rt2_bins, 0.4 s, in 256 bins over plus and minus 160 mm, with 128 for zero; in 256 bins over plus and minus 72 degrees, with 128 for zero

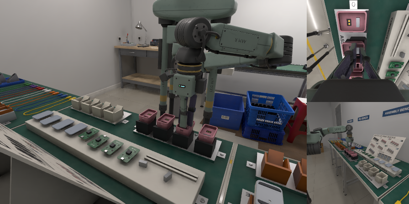R 618 66 59, 0 0 -100, 98 -22 0, 7. Base. Camera 1068 118 309, -87 -29 -39, -32 95 1

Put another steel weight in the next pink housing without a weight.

0 128 128 127 128 128 128 220 128 128 128
